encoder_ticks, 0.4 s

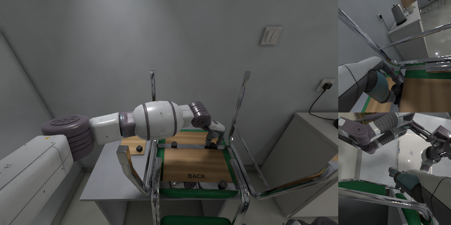R joints 10 22 23 97 111 -100 -154, 440 -319 696, 62 69 -37, -61 72 33, 0, tips 83 118 98, 33 101 130, 7 105 137. L joints 101 14 -88 87 62 -51 20, 736 -226 839, 0 -1 -100, -55 84 0, 3, tips 5 -41 154, 39 -74 155, 9 -56 87. Torso joints 430. Base. Head 0 35. Camera 226 0 1400, 81 0 -58, 0 -100 0
2161,2302,2305,3155,3311,908,301,0,83,118,98,33,101,130,7,105,137,3198,2209,1044,3033,2753,1467,2280,3,5,-41,154,39,-74,155,9,-56,87,430,0,0,2048,2049,2451

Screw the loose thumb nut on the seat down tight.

2161,2302,2305,3156,3311,908,301,0,84,118,99,33,101,130,7,105,137,3198,2209,1044,3032,2753,1468,2279,10,8,-35,153,37,-79,155,9,-56,87,430,0,0,2048,2049,2452
